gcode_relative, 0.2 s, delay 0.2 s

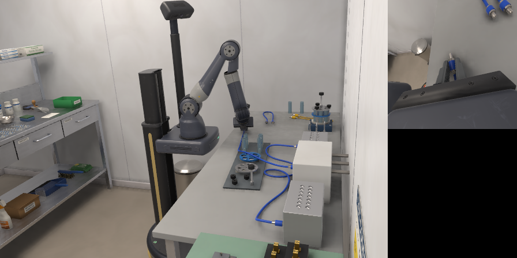R 299 213 18, -15 75 -64, 98 19 0, 16. Base. Camera 769 -1723 692, -36 88 -31, 93 35 -9

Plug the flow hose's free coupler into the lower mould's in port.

G91 G1 X5.1 Y-19.1 Z22.6 A-0.9 B-1.7 C-4.4 S0.0
